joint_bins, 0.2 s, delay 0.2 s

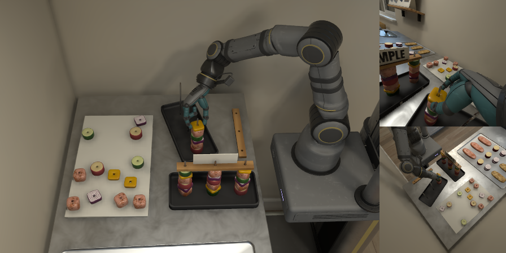R joints 9 12 -25 116 59 65 -73, 427 -59 129, -14 48 -87, 96 29 0, 20, tips 13 16 104, 13 60 105, 5 38 54. Torso joints 532. Base. Camera 486 774 1055, -3 -66 -75, -100 3 1

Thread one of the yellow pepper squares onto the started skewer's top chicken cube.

128 128 128 125 127 130 132 87 128 125 128 128 131 128 128 128 129 128 128 128 128
